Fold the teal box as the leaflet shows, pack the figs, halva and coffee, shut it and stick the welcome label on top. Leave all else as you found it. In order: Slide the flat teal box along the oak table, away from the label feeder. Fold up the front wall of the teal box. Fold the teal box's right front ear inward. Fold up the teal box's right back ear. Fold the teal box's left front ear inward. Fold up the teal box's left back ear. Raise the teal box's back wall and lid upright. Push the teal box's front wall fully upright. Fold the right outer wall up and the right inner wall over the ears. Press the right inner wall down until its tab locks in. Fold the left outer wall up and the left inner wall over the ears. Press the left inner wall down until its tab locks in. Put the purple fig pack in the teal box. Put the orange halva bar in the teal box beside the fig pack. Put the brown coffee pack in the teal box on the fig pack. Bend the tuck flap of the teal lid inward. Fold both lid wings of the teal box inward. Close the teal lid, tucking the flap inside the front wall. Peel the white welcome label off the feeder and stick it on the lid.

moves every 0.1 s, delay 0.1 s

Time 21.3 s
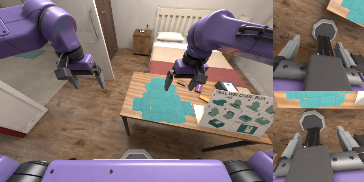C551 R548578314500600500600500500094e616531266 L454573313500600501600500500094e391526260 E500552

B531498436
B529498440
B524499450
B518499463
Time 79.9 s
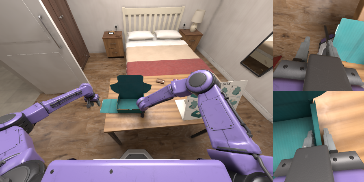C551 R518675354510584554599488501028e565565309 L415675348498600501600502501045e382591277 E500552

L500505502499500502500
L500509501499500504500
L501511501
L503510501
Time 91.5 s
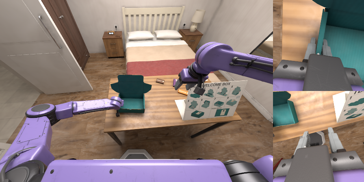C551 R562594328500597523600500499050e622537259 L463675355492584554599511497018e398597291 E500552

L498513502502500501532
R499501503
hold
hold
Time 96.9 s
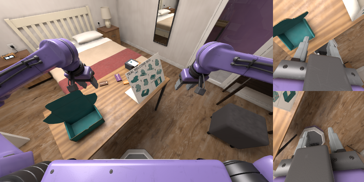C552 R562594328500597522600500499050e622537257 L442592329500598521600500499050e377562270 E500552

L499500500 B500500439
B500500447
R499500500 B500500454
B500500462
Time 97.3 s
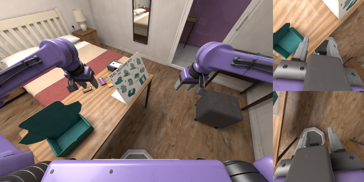C552 R562594328500597522600500499050e622537257 L442592330500598521600500499050e377562270 E500552

L499500499 B500500471
B500500481
R499500500 B500500491
R498500501 L498500499500499500500 B504500497
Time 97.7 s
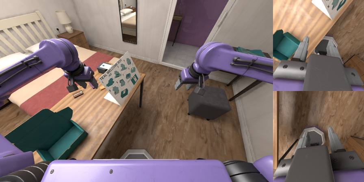C552 R562594328500597522600500499050e622537257 L441592329500598521600500499050e376562270 E500552

B515500498
R499500502 B529500495
B542500493
B552499491
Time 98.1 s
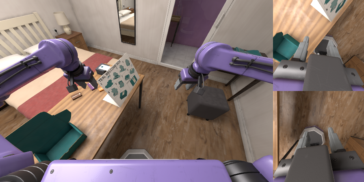C551 R562593329500597523600500499050e622537260 L441592330500598522600500500050e377562272 E500552

B558499489
B560499490
B558500491
B553500491
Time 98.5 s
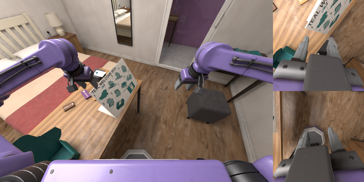C552 R562594328500598522600500499050e622537257 L441592329500598521600500500050e376562269 E500552

B543500492
B531500493
B517500496
hold
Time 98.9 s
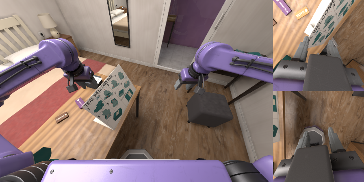C552 R562594327500598522600500499050e622537256 L441593329500598520600500500050e377562268 E500552

hold
hold
hold
hold
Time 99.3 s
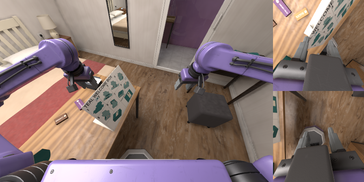C551 R562593328500597523600500499050e622537258 L441592329500598521600500500050e377562271 E500552

hold
hold
hold
hold
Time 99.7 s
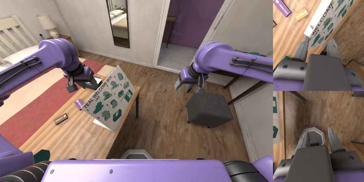C552 R562594328500597522600500499050e622537257 L441592329500598521600500500050e376562269 E500552

L500500501
hold
hold
L481500506500513500529
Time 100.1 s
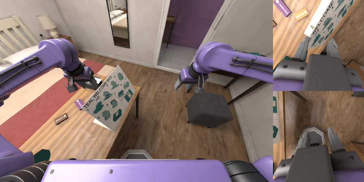C552 R562594328500597522600500499050e622537257 L441592329500598521600500500050e377562270 E500552

L463500511500526500500
L448501516500535500500
L444502517500537500500
L444503517500537500500
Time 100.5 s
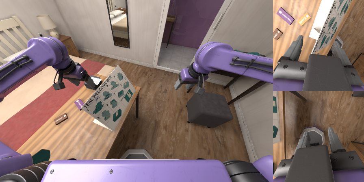C552 R562594328500597522600500499050e622537258 L431592333505598520597500476079e373565264 E500552

L445506517500537500500
L449518516500536501500
L454533514500532501500
L468551509500522501500
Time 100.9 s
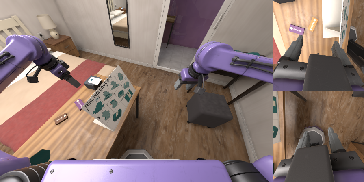C552 R562594328500597522600500499050e622537257 L412594339514598516577499437079e371568258 E500552

L481563505501513500500
L493570502
Re500500500 L499572500e498514493
L501572499e500514497
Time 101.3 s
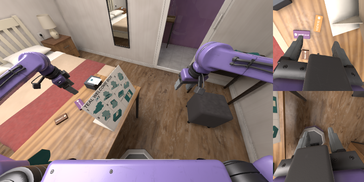C552 R562594328500597522600500499050e622537257 L403614341517598513562499422079e370572255 E500552

L501572499
L501571500
L503570501
L505566502
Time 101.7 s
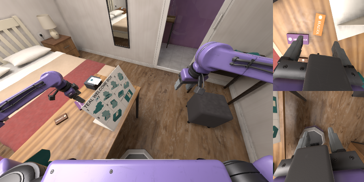C552 R562594328500597522600500499050e622537257 L403640341517598513562500422079e370577254 E500552

L507559503
L506540503
L505520502
hold
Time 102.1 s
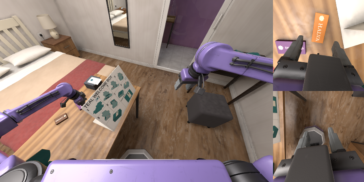C552 R562594328500597522600500499050e622537257 L404660342517598513562500422079e371581259 E500552

hold
hold
hold
hold
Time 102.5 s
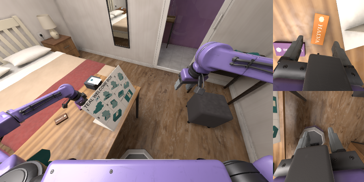C552 R562594328500597522600500499050e622537257 L405662343517598513562500422079e372581259 E500552

hold
L500500501
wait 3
L506518504e505510510
L512535508500499500500e509517517
L513544508
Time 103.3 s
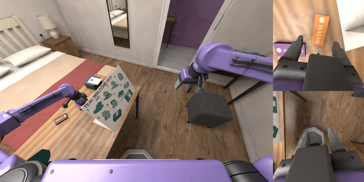C552 R562594328500597522600500499050e622537258 L405663343517598513562500422079e372582260 E500552

L509537506
L504523503
hold
hold
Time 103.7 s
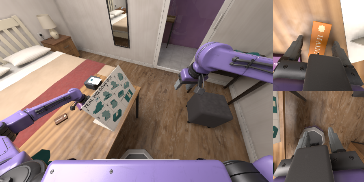C552 R562594328500597522600500499050e622537257 L409676345517598513563500422079e375588266 E500552

hold
hold
L500500500500500500463
L500500500
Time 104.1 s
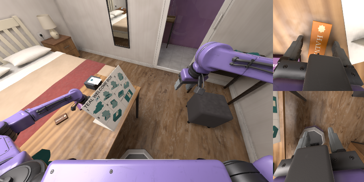C552 R562594328500597522600500499050e622537258 L409677346516598513563500422079e375588266 E500552

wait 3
L500500500500500500496
hold
hold
L500480500
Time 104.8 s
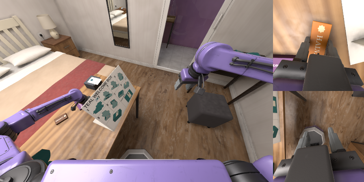C552 R562594328500597522600500499050e622537258 L409677346516598513563500422044e375588266 E500552

L500459500
L500439501
L500431499
L499427499499500500500e493483487
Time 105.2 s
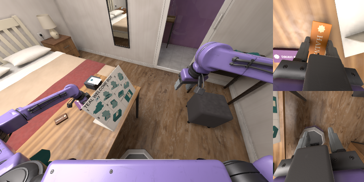C552 R562594328500597522600500499050e622537257 L409663346516598514563500422044e374584264 E500552

L498427498e494485488
L496427497e495486489
L495426496
L495426496
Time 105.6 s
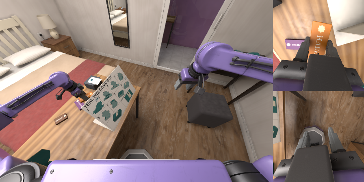C552 R562594328500597522600500499050e622537257 L408637345516598513563500422044e371578259 E500552

L495426496
L496426496
L499427495500497500500
L512434492500489500500
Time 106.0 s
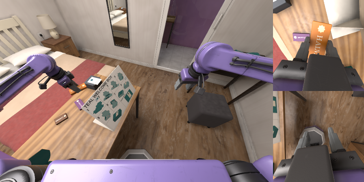C552 R562594328500597522600500499050e622537257 L407611344516598513563500422044e371573258 E500552

L526444488500479500500
L541462485499471500500e504491510
L549478483499466500500
L553491483499463500500
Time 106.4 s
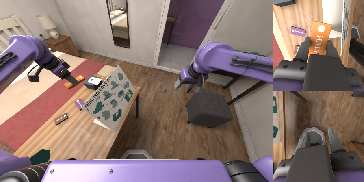C552 R562594328500597522600500499050e622537258 L416594339512598517581500441044e372568260 E500552

L554497483500462500500
L554500483500462500500
L551500484500464499500e515485526
L536500488500474499500
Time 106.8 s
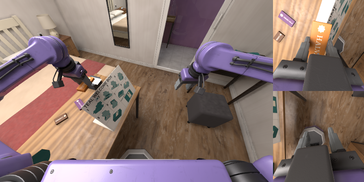C552 R562593328500597522600500499050e622537257 L435592333503598520599501483044e374564266 E500552

hold
L505500498
hold
hold
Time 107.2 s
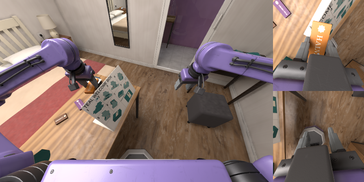C552 R562594328500597522600500499050e622537257 L442593331500598521600500500044e377561271 E500552

hold
hold
B500500502
B500500506
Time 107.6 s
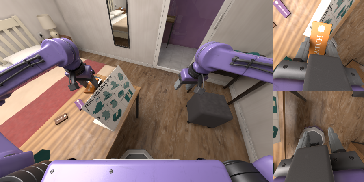C552 R562594328500597522600500499050e622537257 L442593331500598521600500500044e377561271 E500552

B500500514
B500500522
R499500500 B500500529
B500500536
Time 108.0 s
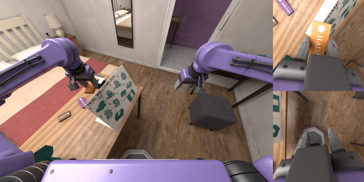C552 R562594328500597522600500499050e622537256 L442593331500598521600500500044e378561272 E500552

R499500500 L499500499 B500500542
B500500549
B500500554
R499499500 B500500560
